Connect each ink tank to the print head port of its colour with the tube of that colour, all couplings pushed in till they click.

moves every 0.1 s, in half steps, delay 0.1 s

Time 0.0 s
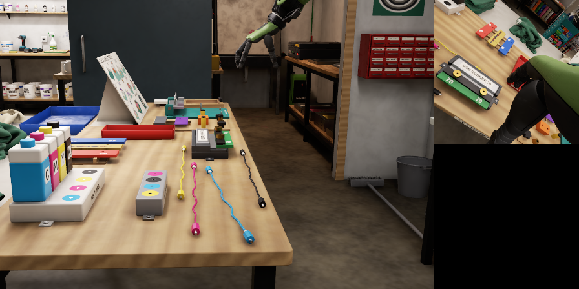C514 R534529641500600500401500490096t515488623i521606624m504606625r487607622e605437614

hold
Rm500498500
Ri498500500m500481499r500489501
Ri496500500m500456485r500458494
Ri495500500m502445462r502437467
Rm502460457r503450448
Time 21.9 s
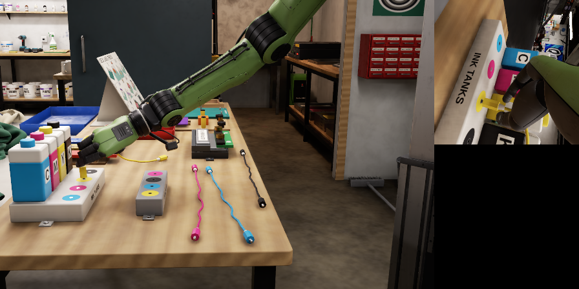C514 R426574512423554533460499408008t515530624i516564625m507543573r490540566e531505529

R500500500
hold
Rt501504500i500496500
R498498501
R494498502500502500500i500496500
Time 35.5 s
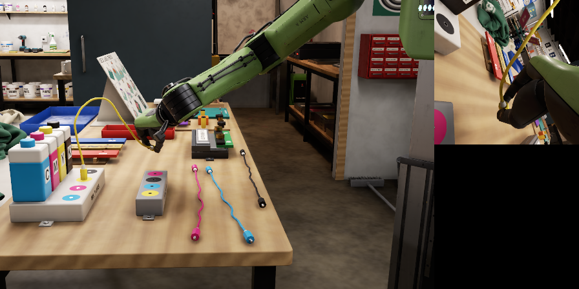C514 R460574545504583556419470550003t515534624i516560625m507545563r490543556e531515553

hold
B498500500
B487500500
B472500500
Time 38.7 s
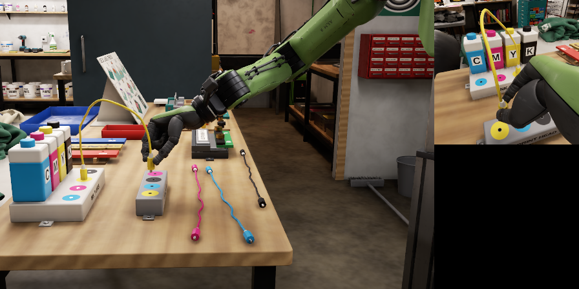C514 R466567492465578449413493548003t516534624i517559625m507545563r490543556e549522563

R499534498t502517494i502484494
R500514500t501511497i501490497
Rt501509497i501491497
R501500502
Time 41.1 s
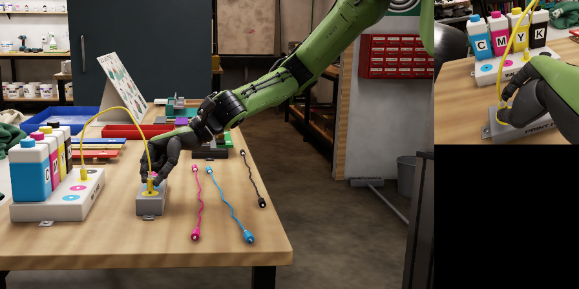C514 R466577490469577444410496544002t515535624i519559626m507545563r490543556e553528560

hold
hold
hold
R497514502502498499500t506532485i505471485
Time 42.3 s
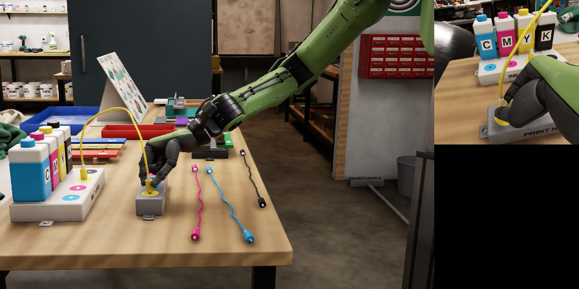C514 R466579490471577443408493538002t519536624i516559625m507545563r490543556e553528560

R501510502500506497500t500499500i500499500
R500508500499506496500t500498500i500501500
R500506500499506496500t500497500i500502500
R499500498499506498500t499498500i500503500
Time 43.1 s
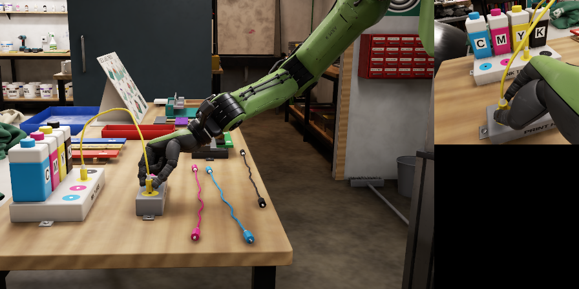C514 R466579490469577444411497546008t519531624i516563626m507545563r490543556e553529559

R502476496t497499500m500499506r500498506
R502484496500502500500r500499505
Rt498499500i499500500m499500502r500499504
Rm499499504r500499503
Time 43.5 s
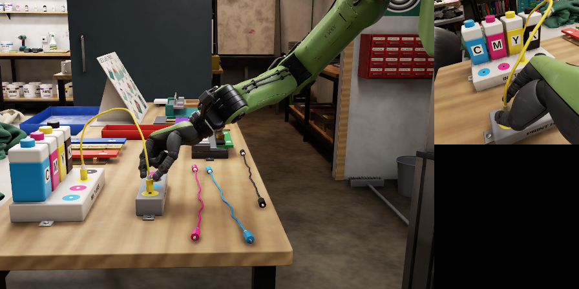C514 R466574490466576445414499551008t517531624i516563626m507544568r490541562e552528559

Rr500499503
Rm500499504
hold
R500500503t500504501i501494500m500500502
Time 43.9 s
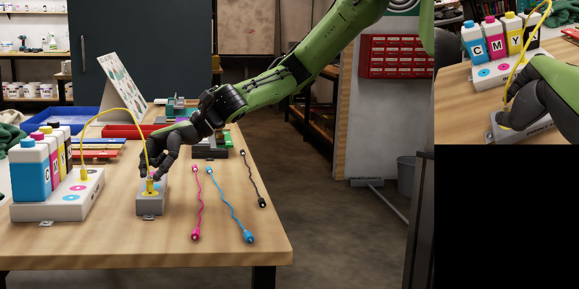C514 R466574490466576445414499551009t516530624i515564626m506543573r490540566e552528559

R499502506500500500500
Rt499505500
Ri500496499
Rt500502500i500499500
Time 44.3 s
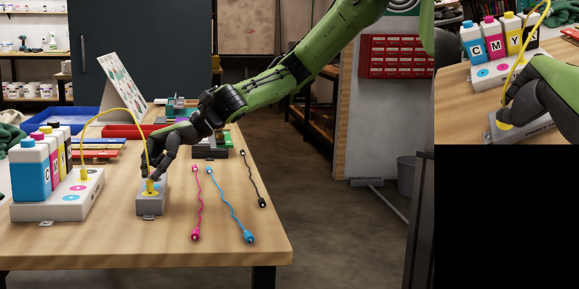C514 R466574491466576444414499551001t515534625i516558626m506543574r490540566e552527560

hold
Rt500501500
hold
hold
R500500500t500506500i501494500
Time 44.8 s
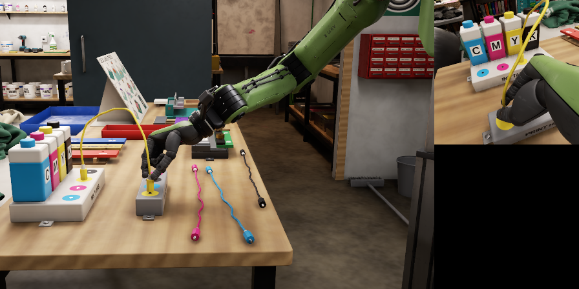C514 R466574491466576445414499551000t515536625i516558626m506543574r490540566e552527560

hold
Rt500502499i500495499
Rt500509497i501489497m500500499
Rt501515495i502486495m500500497r500500497
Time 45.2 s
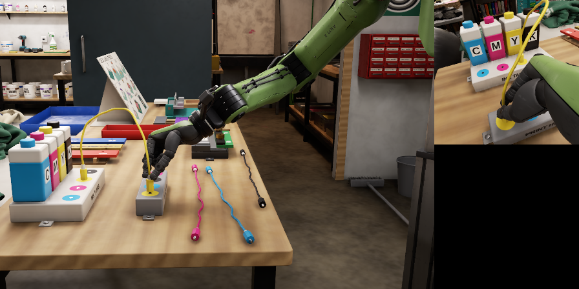C514 R466574491466576444414499551000t515537626i516555627m506543574r490540566e552527560

Rt501518495i502485495
Rm500500497r500500497
R499502498m500500497r500500497
R499506498m500500497
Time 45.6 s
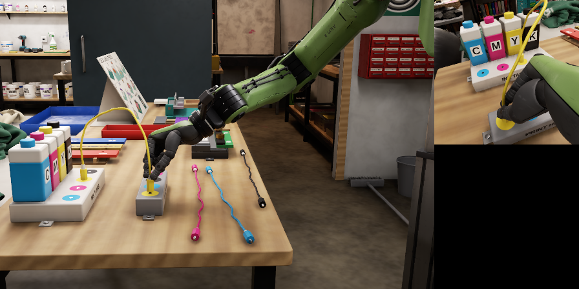C514 R466574491466576444414499551000t515537625i516554626m506543571r490540563e552527560

R499506498m500500497r500500497
R499508498500498500500
R497512500m500500497r500501497
R498514501503496500500
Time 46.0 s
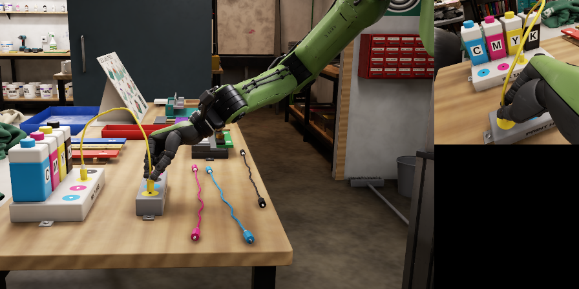C514 R466574490466576444414499551000t515537625i516554626m506543568r490540560e552528560

R497516502m500500497r500501498
R498518504502498499500
R496518505502498499500
R496516505m500501499r500501499
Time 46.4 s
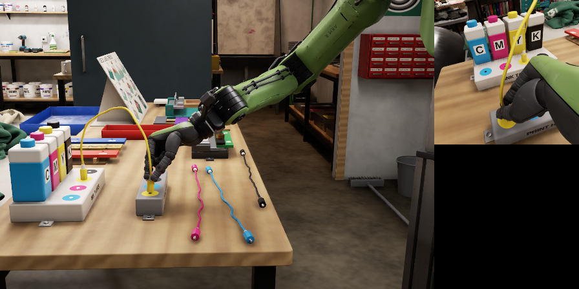C514 R466575490467575443413498549000t516536626i516553626m506544564r490541557e552528560

hold
hold
hold
R494516505t500520493i503483493m500501499r500501500
R492518506
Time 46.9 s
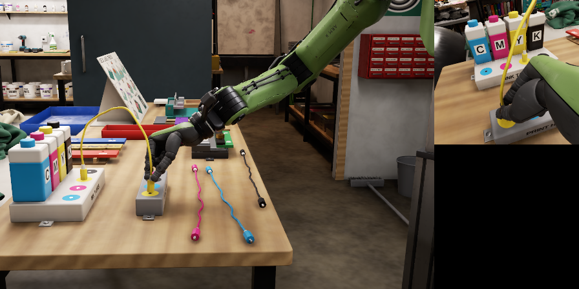C514 R466575490467575443412498548000t516536626i516553626m506544563r490542556e552527560

R492518506
R493520508503500498500
hold
hold
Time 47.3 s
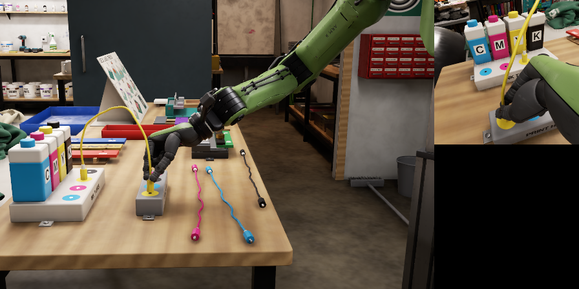C514 R466575490467575443412498547000t517537626i516553626m506545562r490543556e552527560

hold
hold
R495518504
R494522505502500499500
R495524506503498498500
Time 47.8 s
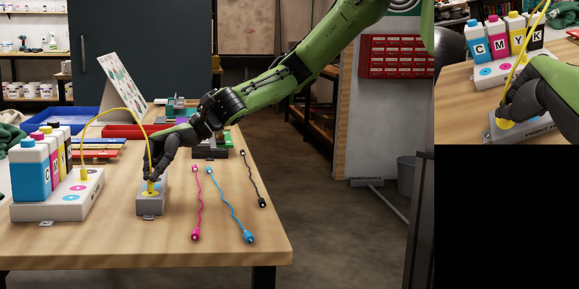C514 R466575491467575443412497547000t518537626i517553626m506545562r490543556e552527560

R493528508504496499500
R495528506503498498500
R495526506
hold
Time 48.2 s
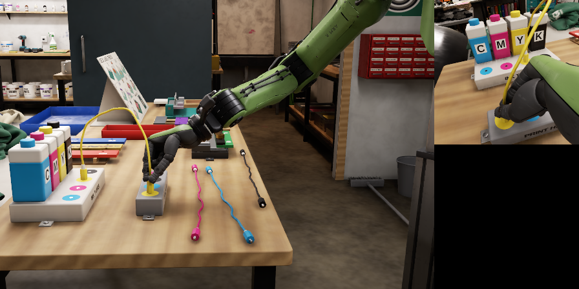C514 R465576491468575443411496545000t519537626i517553626m506545562r490543556e552527560

hold
hold
R496506505502508496500
R500492507499514496500t497512496i501491497m500499503r500499502
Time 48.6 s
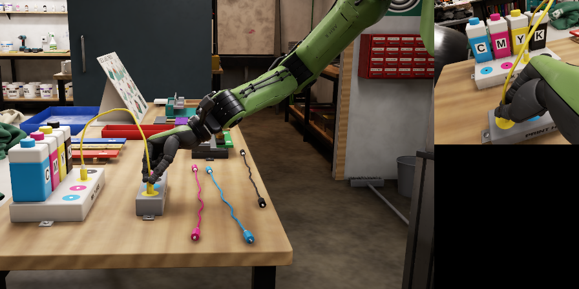C514 R465577491468575443411497545000t519537626i517553626m506545562r490543556e552528560

R510476527499514496500t496499498i499505499m500499506r500499505
R524460552505510496500t497489499i499515500m500498508r500497509
R534452572524508499500t497490498i498517499m500500505
R535454576546506501500t499490500i499512500m500501504r500499505
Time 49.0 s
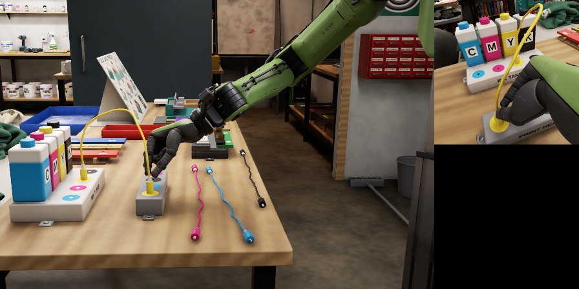C514 R467572496465577446415499553001t516534624i516557625m506544568r490541561e550520566

R525466571560504500500m500500502
R517476562566502498500t500499500m500500502
R514482562568500494500m500500502
R512480563567498490500m500500502
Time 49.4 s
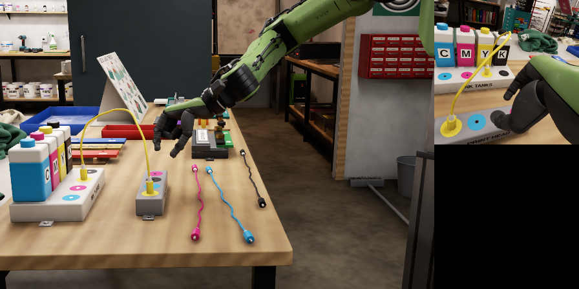C514 R472566512464591480417478551017t515525624i515569625m506544572r490540566e544504572

R512480566565498487500
R512482566564496485500
R508482561558492484500
R509484556550488487500
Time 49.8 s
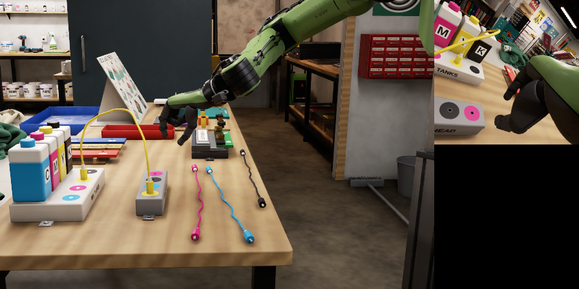C514 R475562527471593523413465535016t515525624i515569625m506544574r490540566e542503571

R509488546538484491500
R508490531529482496500
R504494515516488498500
hold
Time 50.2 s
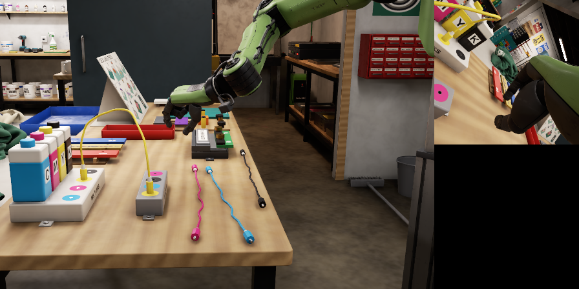C514 R477559538473584547408463515016t515525624i515569625m506544574r490540566e537492573

hold
hold
B499500501
B490500508
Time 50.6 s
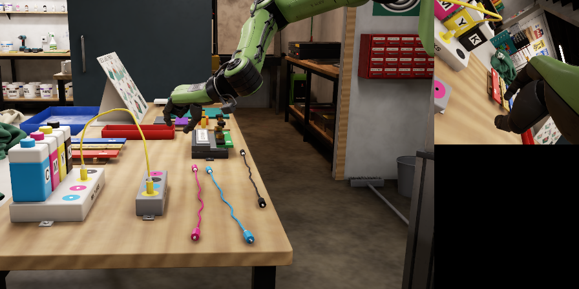C514 R477558538473583548408463512016t515525624i515569625m506544574r490540566e536490572

B476500521
B461499533
R508496504 B456498538
B460499534
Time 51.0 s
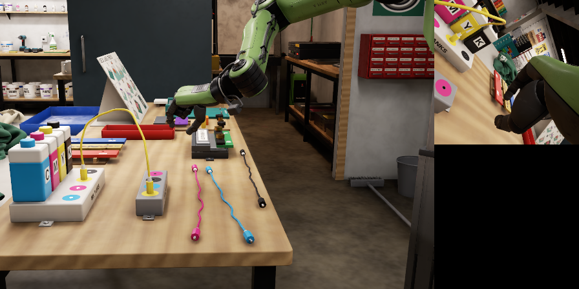C514 R480559536471583547407463507016t515525624i515569625m506544574r490540566e539490574

B473499522
hold
R494506495
hold
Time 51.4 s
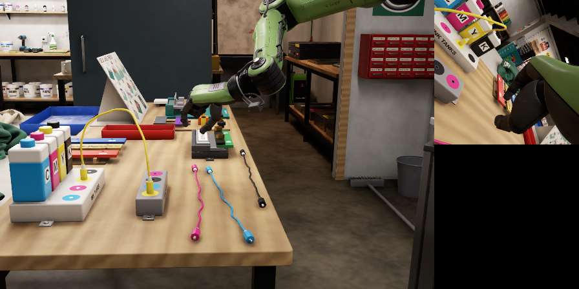C514 R487558535467583544407463501016t515525624i515569625m506544574r490540566e541490575

hold
hold
R502498503
hold
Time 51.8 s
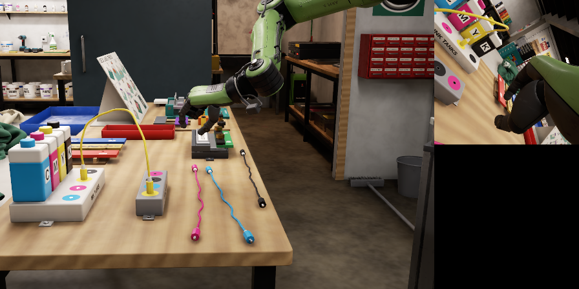C514 R486558534467583545407463501016t515525624i515569625m506544574r490540566e541490575

hold
hold
hold
hold
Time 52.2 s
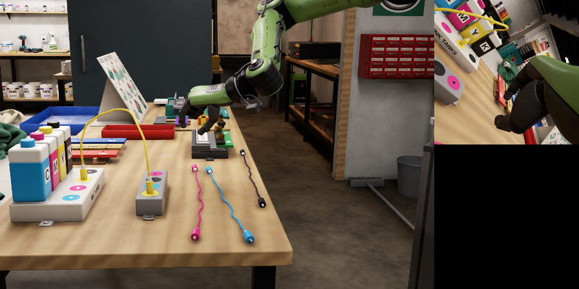C514 R486559534467583545407463501016t515525624i515569625m506544574r490540566e541489575

R500508500e500508500
R499524498e500522500
R500540500e500540500
R502550499e503550500
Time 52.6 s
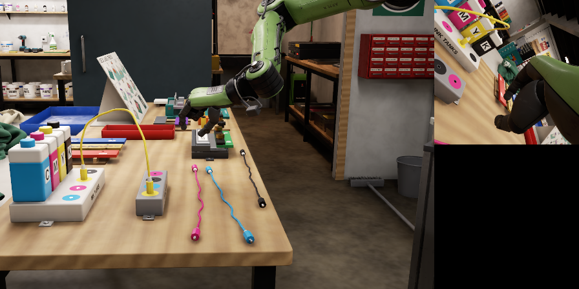C514 R486561535467583545407463501016t515525624i515569625m506544574r490540566e541491575

R502554499e504552502
R500548497e501548502
R500536497e499540498
R500520497
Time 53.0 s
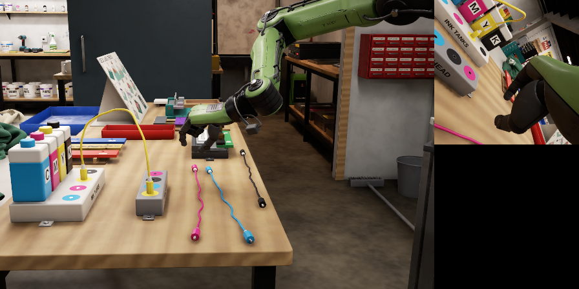C514 R486571535467583544407463501016t515525624i515569625m506544574r490540566e541502575

hold
hold
hold
R500500500
